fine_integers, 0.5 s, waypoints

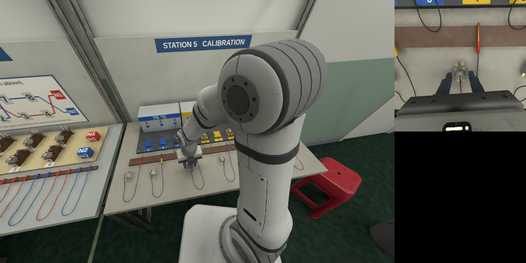R 341 224 32, 0 0 -100, 34 -94 0, 40. Base. Head 5 46. Camera 4 157 637, 69 6 -72, 9 -100 0
34117,22422,3171,-30923,-5416,-4,4047,0,0,0,894,8080

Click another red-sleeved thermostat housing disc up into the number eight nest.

34145,22432,2306,-30913,-5418,-32,1347,2,0,5,888,8079
